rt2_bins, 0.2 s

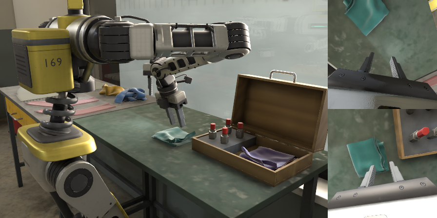R 352 -88 847, 28 -4 -96, 3 -100 6, 40. L 418 115 909, -5 -4 -100, -65 76 0, 47. Base. Camera -343 -896 1207, 59 76 -28, 78 -62 -1

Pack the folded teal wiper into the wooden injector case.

0 130 128 129 131 135 128 162 121 143 130 130 128 147 147 128 128 128
